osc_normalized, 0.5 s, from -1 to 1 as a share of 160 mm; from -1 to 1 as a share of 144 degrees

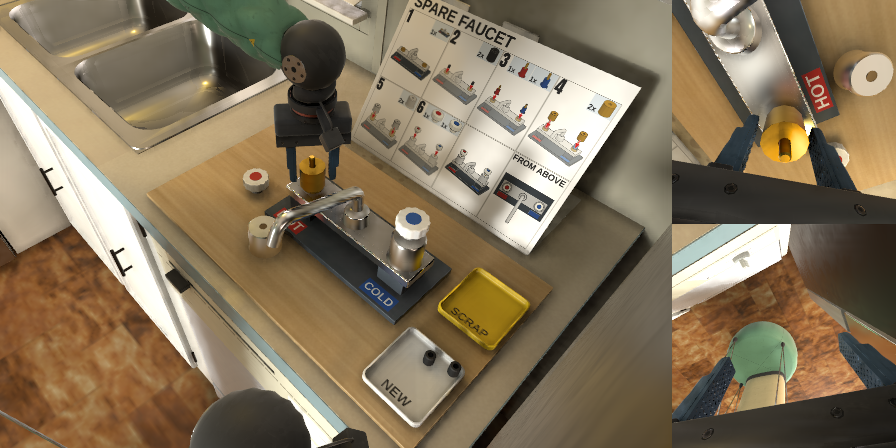R 467 -276 981, 0 0 -100, 0 -100 0, 110. L 748 118 1019, 0 0 -100, -90 43 0, 52. Base. Camera 451 -398 1575, 37 54 -75, 85 -53 3

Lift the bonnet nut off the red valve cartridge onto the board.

[0.000, 0.000, 0.000, 0.000, 0.000, 0.000, -1.00, 0.000, 0.002, 0.000, 0.000, -0.001, -0.404, 0.05, 0.000, 0.000, 0.000]
